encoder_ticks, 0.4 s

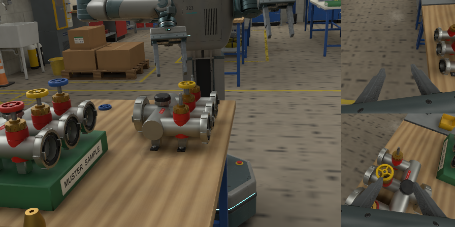R joints 98 35 -94 110 -119 76 73, 714 -119 219, 60 8 -80, 13 -99 0, 82. L joints 122 58 -104 133 74 -79 -102, 584 278 311, 61 1 -79, 2 -100 0, 70. Torso joints 691. Base. Camera 1989 -26 513, -94 -8 -33, -6 100 -6
3158,2443,982,3303,690,2909,2878,82,3432,2708,867,3559,2890,1147,889,70,691,0,0,2048

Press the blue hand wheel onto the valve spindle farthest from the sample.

3135,2637,971,3478,678,2859,2805,82,3432,2707,868,3558,2891,1147,888,70,691,0,0,2048
